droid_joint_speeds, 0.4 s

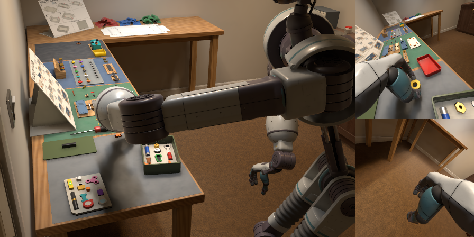R joints 11 63 -86 110 -23 -82 160, 74 -415 515, 0 -1 -100, 50 -86 1, 60, tips 21 18 153, 30 98 155, 6 98 154. L joints 101 16 -105 82 104 -35 -3, 670 -211 881, -27 -12 -96, -42 91 0, 17, tips 22 -31 153, 23 -82 154, 9 -55 83. Torso joints 502. Base. Camera 362 1173 1676, 7 -89 -45, -100 -9 2

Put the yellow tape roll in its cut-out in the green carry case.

[0.00, 0.00, 0.00, 0.00, 0.00, -0.01, -0.01, 0.50, 0.000, 0.000, 0.000, 0.000, 0.000, 0.000, 0.000, 0.000, 0.000, 0.05, 0.22, 0.17, 0.16, 0.29, -0.33, -0.52, 0.99, 0.000, -0.004, 0.000, 0.000, 0.000, 0.000, 0.000, 0.000, 0.000, 0.000, 0.000, 0.000, 0.000]
